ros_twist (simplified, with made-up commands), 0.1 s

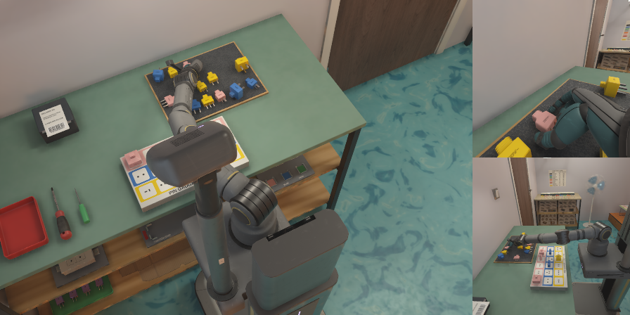R 762 -84 25, 69 18 -70, 25 -97 0, 26, tips 12 12 104, 13 66 105, 5 36 62. Base. Camera -455 269 1415, 48 -21 -85, -44 -90 -3

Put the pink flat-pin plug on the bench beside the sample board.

twist: {linear: {x: 0.003, y: -0.001, z: -0.002}, angular: {x: 0.00, y: 0.00, z: 0.00}}
gripper: {position: 0.025}
thumb: {thumb_x: 0.000, thumb_y: 0.025, thumb_z: 0.000}
index: {index_x: -0.002, index_y: -0.018, index_z: 0.001}
middle: {middle_x: 0.000, middle_y: 0.000, middle_z: 0.000}
cmd_vel: {linear: {x: 0.000, y: 0.000}, angular: {z: 0.00}}
